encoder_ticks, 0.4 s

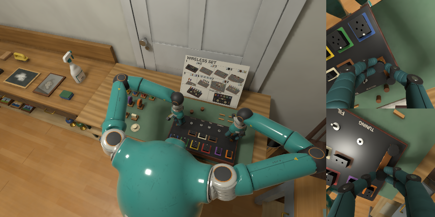R joints 87 83 -81 124 -88 75 -60, 379 -273 118, 0 1 -100, 51 -86 -1, 16, tips 0 -18 146, 12 15 146, -12 17 146. L joints 100 47 -86 116 -88 77 149, 375 61 118, 0 1 -100, 50 87 0, 16, tips 0 16 145, 12 -15 146, -12 -18 146. Torso joints 471. Base. Camera -171 -143 1118, 50 27 -82, 36 -93 -8
3038,2997,1122,3463,1043,2898,1360,16,0,-18,146,12,15,146,-12,17,146,3190,2586,1073,3367,1043,2928,3746,16,0,16,145,12,-15,146,-12,-18,146,471,0,0,2048

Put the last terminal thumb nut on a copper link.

3038,2997,1122,3464,1043,2898,1361,1,0,-5,141,12,7,143,-12,6,143,3185,2596,1075,3376,1038,2921,3746,1,0,5,141,12,-6,143,-12,-9,143,471,0,0,2048
